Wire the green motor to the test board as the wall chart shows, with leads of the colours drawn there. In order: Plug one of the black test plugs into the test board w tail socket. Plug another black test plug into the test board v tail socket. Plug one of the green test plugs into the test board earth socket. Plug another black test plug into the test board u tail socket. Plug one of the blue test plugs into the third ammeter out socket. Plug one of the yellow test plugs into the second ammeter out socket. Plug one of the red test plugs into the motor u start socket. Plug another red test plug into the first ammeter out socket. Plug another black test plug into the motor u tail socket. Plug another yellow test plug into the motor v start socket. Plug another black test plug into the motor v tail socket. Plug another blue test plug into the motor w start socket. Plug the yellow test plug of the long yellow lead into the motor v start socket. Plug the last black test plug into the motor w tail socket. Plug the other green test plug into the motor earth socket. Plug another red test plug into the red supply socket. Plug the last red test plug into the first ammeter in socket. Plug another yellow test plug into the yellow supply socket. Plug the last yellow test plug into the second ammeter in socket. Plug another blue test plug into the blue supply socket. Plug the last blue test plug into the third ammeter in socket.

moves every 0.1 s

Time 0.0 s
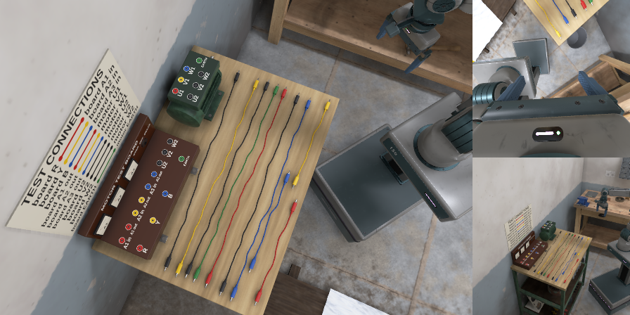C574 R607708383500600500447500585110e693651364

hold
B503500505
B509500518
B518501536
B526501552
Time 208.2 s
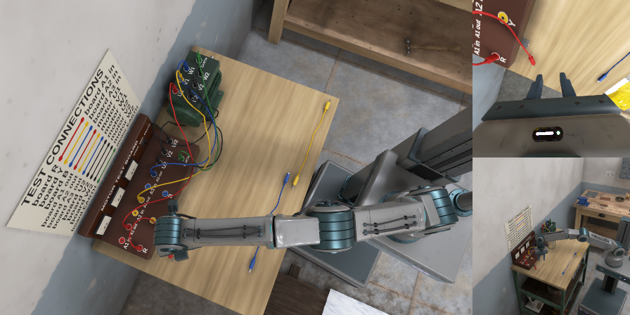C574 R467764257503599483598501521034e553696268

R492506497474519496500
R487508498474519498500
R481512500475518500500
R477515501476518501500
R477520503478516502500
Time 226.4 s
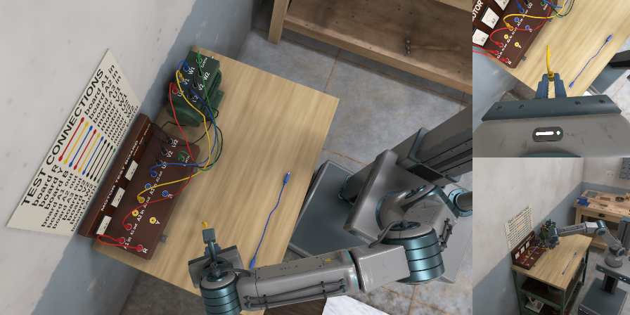C574 R488726255486592538594500535011e581670253

R467496472514491506500
R469500474513491506500
R470506479513491506500
R475516487512491507500
R480525495510492507500
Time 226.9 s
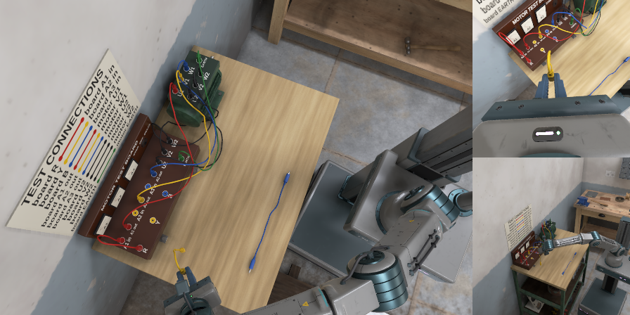C574 R471728242469578555587500549011e572686241

R489529507508494505500
R496531517505496503500
R504530526502498502500
R508527532
R506525533
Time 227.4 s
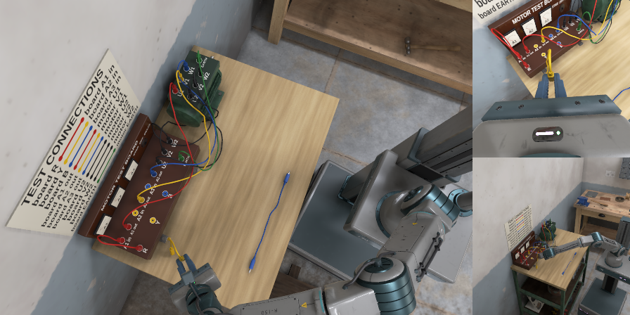C574 R470745252461571559583500555011e575683239

R500524531
R490521528
R479518526e479514512
R470516524e473521514
R466516523e471526515
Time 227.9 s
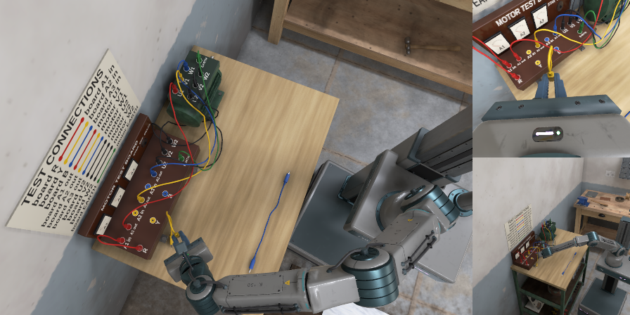C574 R462756267461571559584500555011e567688244

R465515522501499500500
R465515521
R468516518
R472518514
R479518508
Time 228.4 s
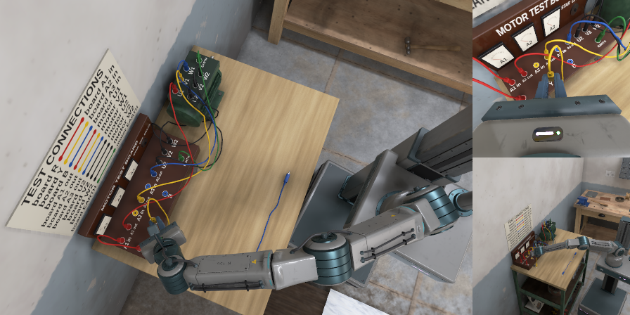C574 R444764277462571559584500555011e552707253

R486517504
R492511501
R496506500
hold
R500501499
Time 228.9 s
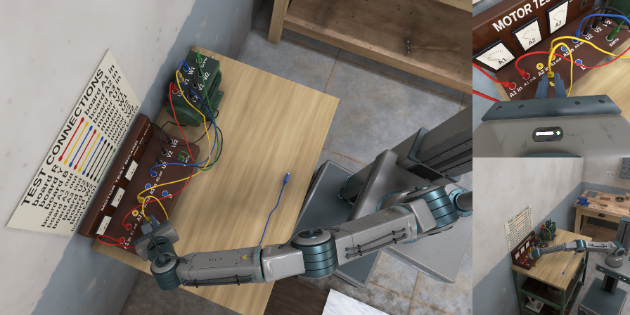C574 R439770278461571559584500555011e548715255

hold
hold
hold
R501502500
R502504500
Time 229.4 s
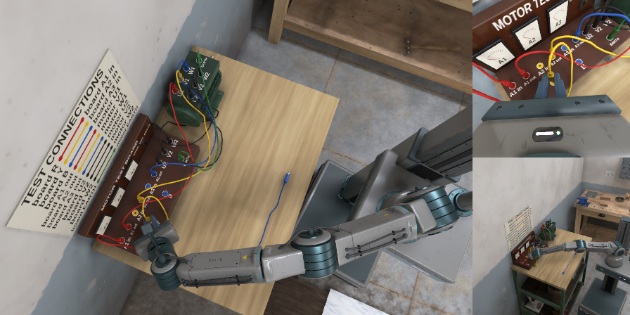C574 R439770278461571559584500555011e548715255

R502507501
R502509501
R501511500
R500512500
R500513500
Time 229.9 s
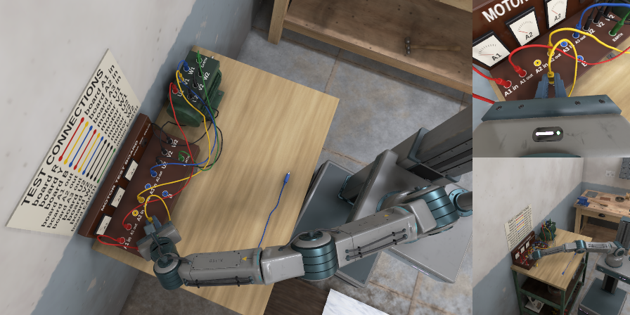C574 R440775279461570560584500555011e548716254

R501516499
R501516499
R501517500
hold
hold
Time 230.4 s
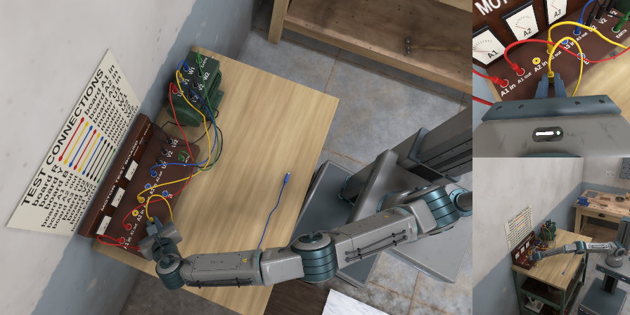C574 R440778279460569560583501555011e548718253

R501507499
R501502499
R501501499
hold
hold
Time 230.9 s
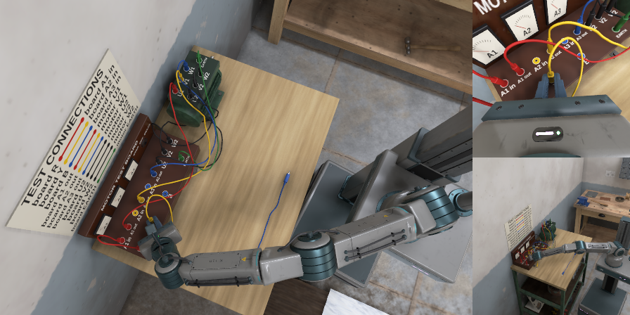C574 R440778279461570560584500555011e548717253

R501501499499500499512
hold
hold
R500499501
hold
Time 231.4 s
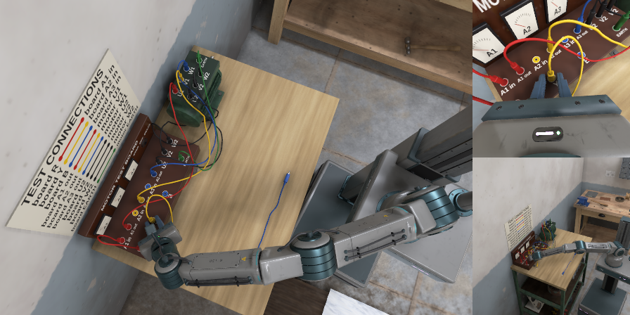C574 R440778278461571559583500555023e548717254

hold
hold
R502496498
R503491495
R506484491
R510479489499501499500
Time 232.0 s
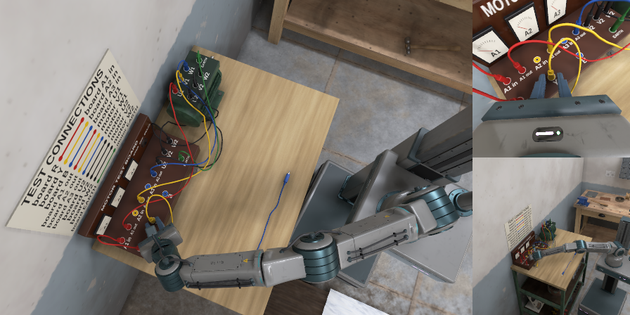C574 R442774276461571559583500555023e550714252

R516473489495503497500
R522472492490506495500
R527473497485509492500
R530477499481511489500
R530483499477512489500
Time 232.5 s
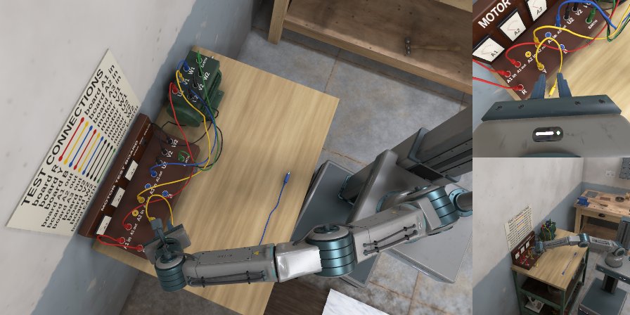C574 R454760273477586546589500545023e554700257

R528489498475513490500
R524496497475513491500
R519501496475513492500
R514504494474513493500
R509504493473513494500
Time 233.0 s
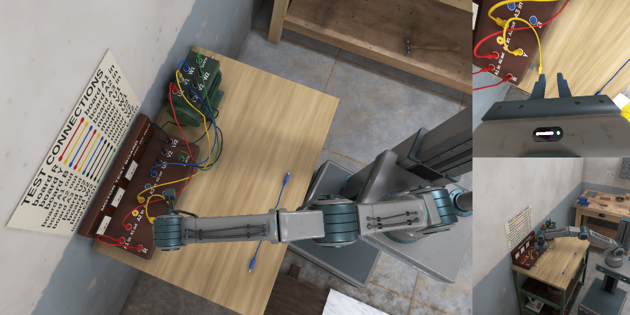C574 R466757271498600506597501523023e554693272

R504505494473513495500
R499506494473513497500
R493510495473513498500
R489514495473513499500
R484523497474513501500
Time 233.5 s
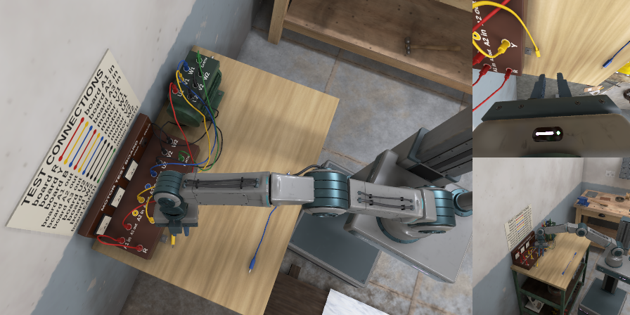C574 R464761267500591458600500499023e551697288

R482529499475513502500
R484533500479511502500
R486533501485508503500
R492528501491505502500
R497522501496502501500
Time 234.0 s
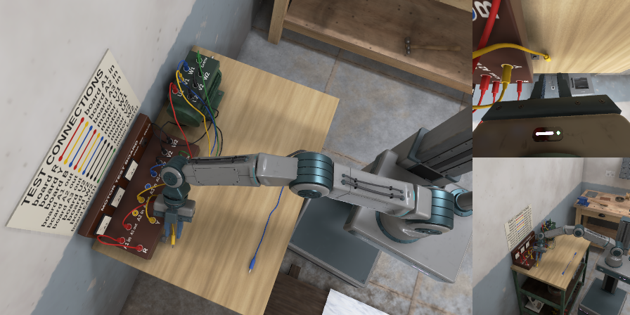C574 R457775267488573432599500483023e547709300

R499513500
R500506499499500500500
hold
hold
hold
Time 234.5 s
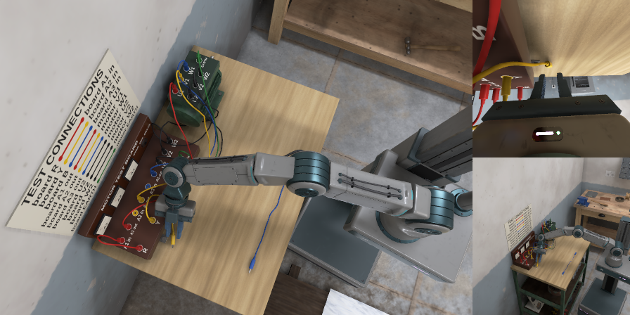C574 R456780267488571430598500482023e546711301

R499503496500499500503
R497507491
R497514491500499500500
R498516494500499500500
R499514498
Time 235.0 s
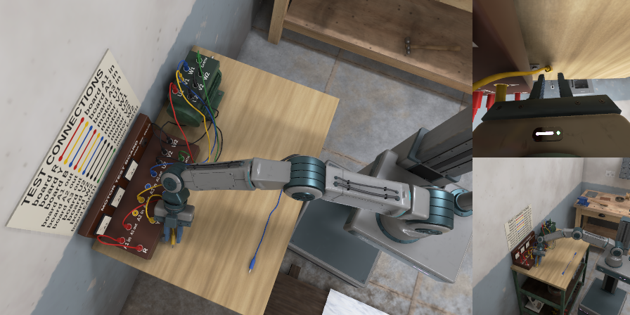C574 R455785264489571430599500484026e544716299

R500509499
R501505500
hold
hold
R500499500501500500484
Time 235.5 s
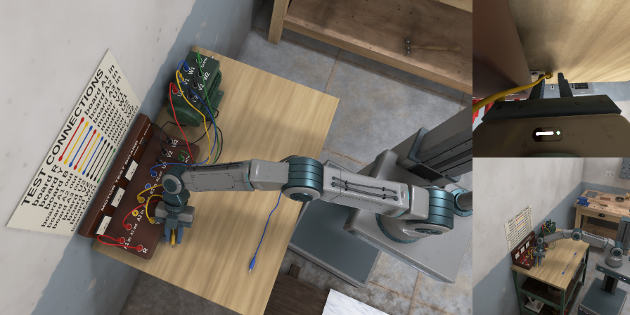C574 R455788264489570430599500484026e544717299

hold
hold
hold
hold
R504501498502500500500
R508502497504500500500
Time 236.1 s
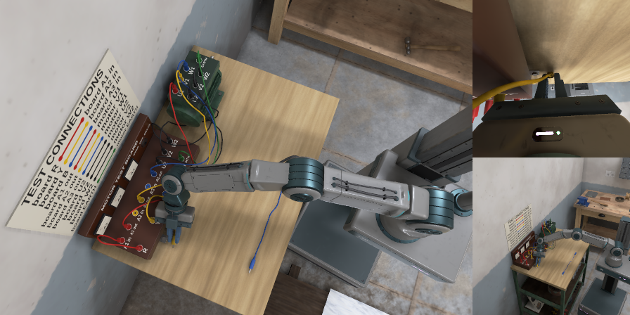C574 R455788263489572431599500484012e544716299

R511503496505500499500
R511505496506500499500e503486496
R507507497
R503509499
R501509500
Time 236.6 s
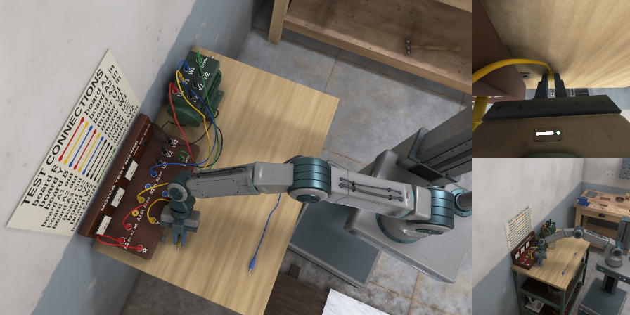C574 R459790262489576436599501484012e546710297

R501510500
hold
hold
hold
R501503499501500499494
R501496500501499499494
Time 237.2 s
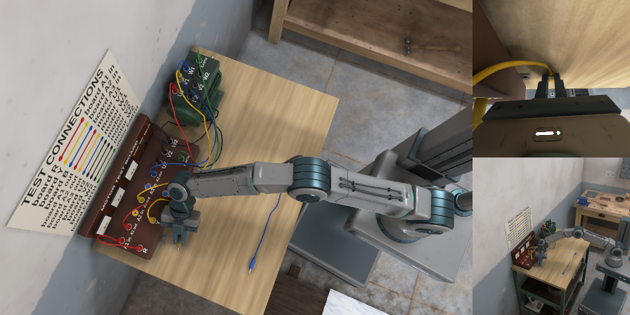C574 R460790262489576436599500484012e546710297

R502481500502498499494
R504466501504496499500
R510461502508490499500
R515462504512485499500
R518465506516480500500
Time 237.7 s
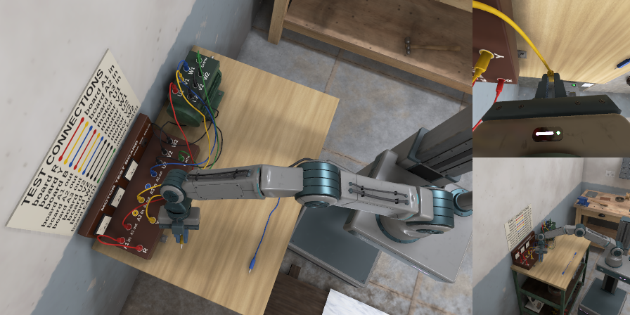C574 R465773263500585447600501502011e549702293

R520468508519477501500
R516474509520476502500
R512478511520476504500
R505483512519476506500
R498487513519476507500
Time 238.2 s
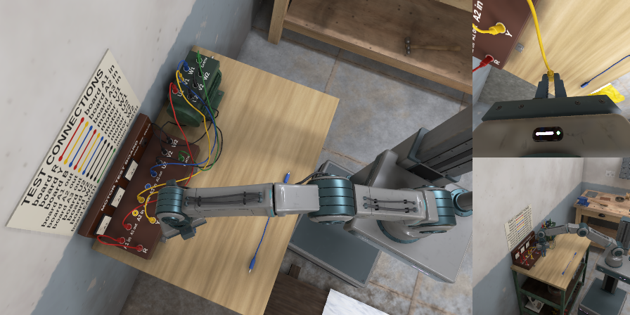C574 R471761269507598483590501544011e553693282

R490490513518476509500
R484491513517476511500
R478491513516477513500
R473491511515477514500
R467491510513476515500
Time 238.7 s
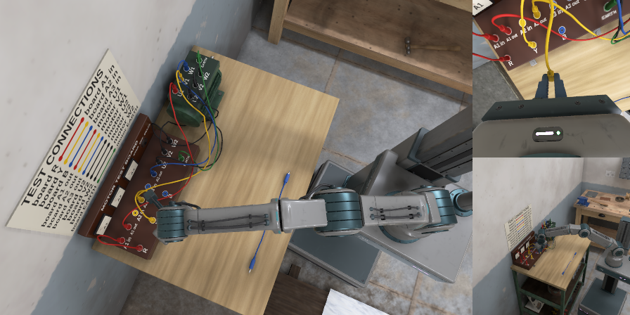C574 R460756276485598512562500579011e555690275

R463491509512476516500
R459493508510476517500
R457496507508476518500
R456500508506477519500
R456504508505477520500
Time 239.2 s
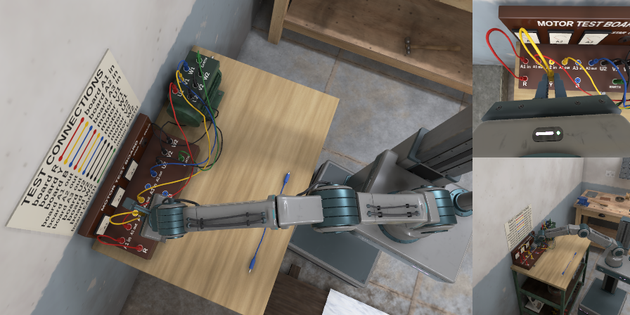C574 R437754280448585512522500598011e554692277

R458510507503476520500
R462515507501477519500
R470520507499481517500
R479524505499485513500
R489527503499491508500
